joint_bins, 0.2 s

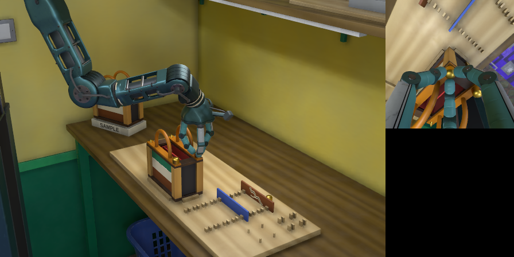R joints 18 15 92 31 -82 130, 499 -81 169, -1 0 -100, -83 -56 1, 15, tips 0 -15 153, 14 8 153, -13 8 153. Torso joints 823. Base. Camera 332 -1420 813, 10 91 -39, 99 -12 -1

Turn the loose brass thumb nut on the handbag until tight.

128 127 134 126 125 134 22 128 128 128 128 128 128 128 128 128 128 128 128 128
